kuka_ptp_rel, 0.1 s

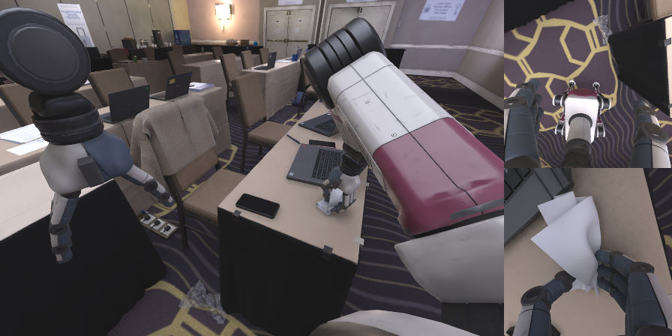R joints 135 19 -49 96 -112 44 -100, 473 -600 23, 14 1 -99, -99 -4 -14, 24, tips 0 -21 145, 23 19 146, 0 20 146, -23 20 146. L joints 141 10 74 90 123 83 -17, 530 -21 270, 0 0 -100, 0 -100 0, 126, tips 0 76 145, 23 -74 147, 0 -74 147, -23 -74 147. Torso joints 124. Camera 217 -53 521, 67 -50 -55, -60 -80 0

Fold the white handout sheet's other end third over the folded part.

R: PTP_REL {A1 2.42, A2 1.84, A3 0.91, A4 1.81, A5 2.92, A6 -2.12, A7 -4.86}
R: GRIP(29.1)
L: PTP_REL {A1 0.01, A2 0.05, A3 0.00, A4 0.06, A5 0.00, A6 -0.01, A7 0.01}
